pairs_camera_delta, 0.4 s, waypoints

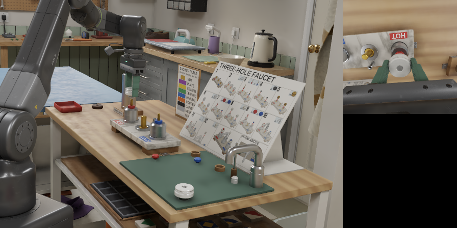R -138 -78 1675, -6 97 25, -49 -24 84, 45. Base. Camera 495, 6 -97 -25

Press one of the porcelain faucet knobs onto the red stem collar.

position x=+0 y=+16 z=+4 rotation rx=-0.1 ry=+0.2 rz=+0.1 grip=-10 | base forward=+0 left=+0 turn_left=+0.0
